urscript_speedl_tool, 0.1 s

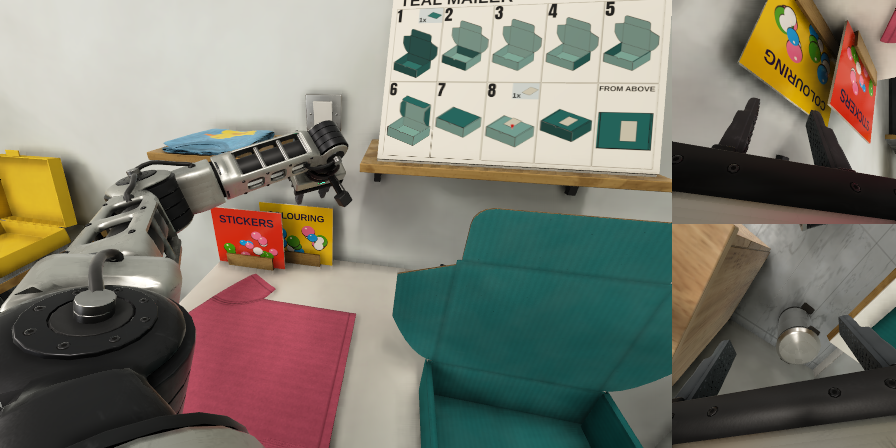R 371 353 -125, 0 100 0, -61 0 79, 110. L -62 267 651, -22 74 63, -90 10 -43, 51. Base. Head 52 28. Camera 1281, 0 47 88, 100 0 0

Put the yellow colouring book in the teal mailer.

speedl(in_tool([0.000, 0.000, 0.000, 0.00, 0.00, 0.00]), a=5) # right
rq_move(0) # right
speedl(in_tool([-0.025, 0.015, 0.006, -0.16, 0.02, -0.21]), a=5) # left
rq_move(138) # left
set_base([0.000, 0.000, 0.00])
set_head([0.00, 0.00])
